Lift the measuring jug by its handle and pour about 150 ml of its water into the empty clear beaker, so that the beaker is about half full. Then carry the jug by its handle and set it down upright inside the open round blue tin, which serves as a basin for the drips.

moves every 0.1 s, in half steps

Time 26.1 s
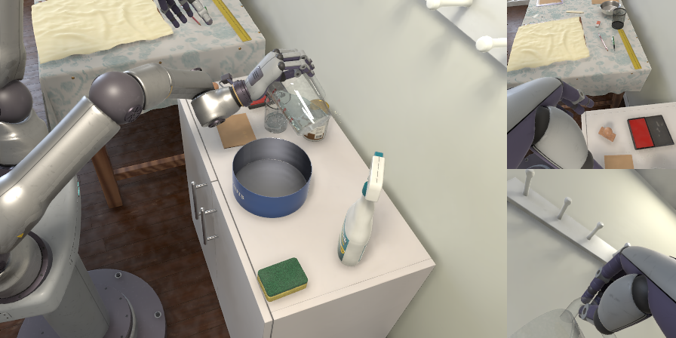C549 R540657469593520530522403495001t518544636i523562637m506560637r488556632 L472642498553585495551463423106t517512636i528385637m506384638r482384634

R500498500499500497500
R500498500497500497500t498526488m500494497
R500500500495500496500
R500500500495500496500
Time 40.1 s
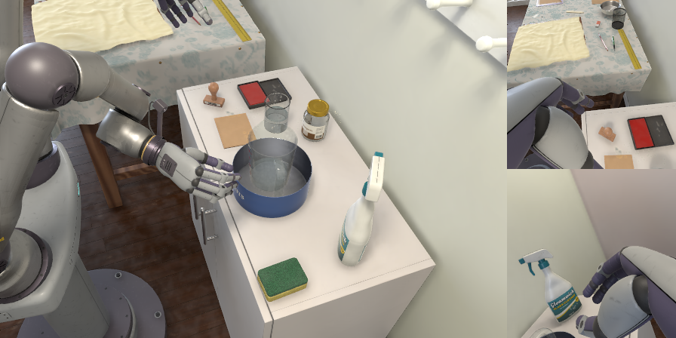C549 R497678403586546521533480408026t516530637i524572637m506573638r486574634 L472642498553585495551463423106t517512636i528385637m505384638r482384634

done
